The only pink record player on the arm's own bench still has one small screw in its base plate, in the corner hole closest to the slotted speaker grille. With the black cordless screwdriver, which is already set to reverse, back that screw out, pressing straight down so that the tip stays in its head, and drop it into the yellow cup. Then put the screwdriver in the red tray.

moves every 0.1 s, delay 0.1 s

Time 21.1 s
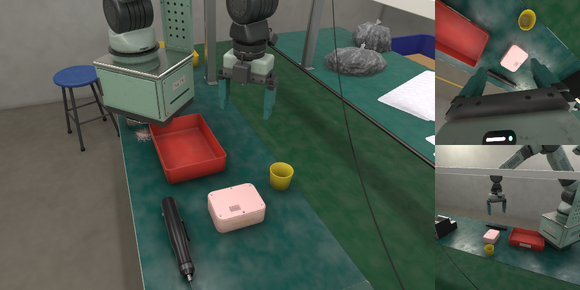C537 R516593402500600500589500455094e471491454

hold
R495504496500497500500
R488510489500493500500
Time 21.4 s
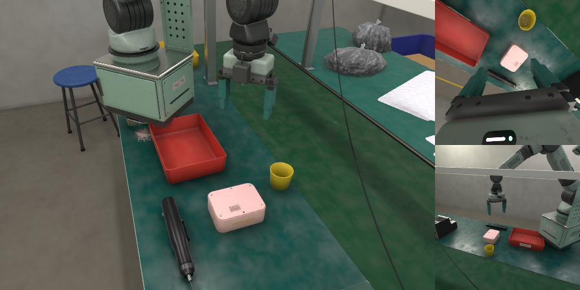C537 R516593402500600500590500456094e471491454

R479517482500489500500
R473521477500485500500
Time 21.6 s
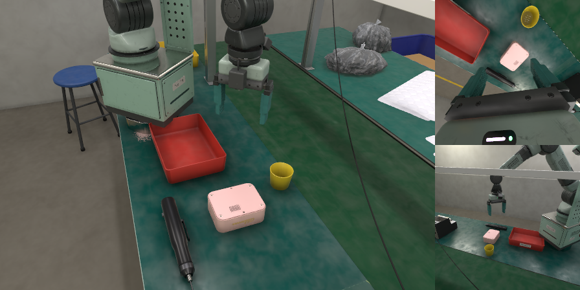C537 R513596399500600500592500462094e470492453

R470524475500483500500
R469525473500483500500
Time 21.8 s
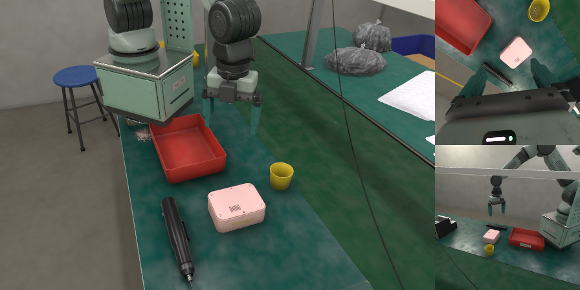C537 R506601393500600500596500473094e468494448

R468526473500483500500
R468525473500483500500
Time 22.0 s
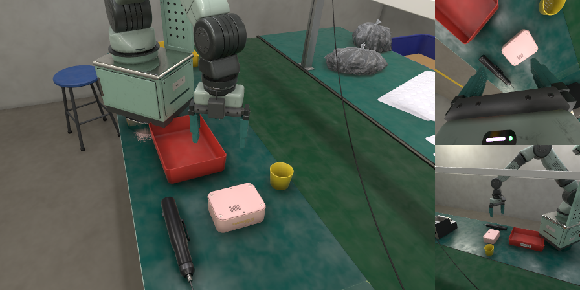C537 R499606388500600500599500486094e465497443

R468525472500482500500
R470524474500483500500
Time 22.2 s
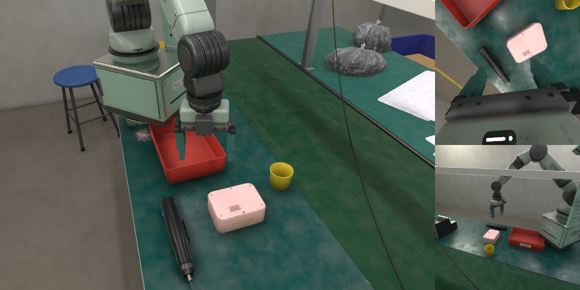C537 R492612382500600500600500499094e461501437

R470524474499484500500
R474521478499485500500
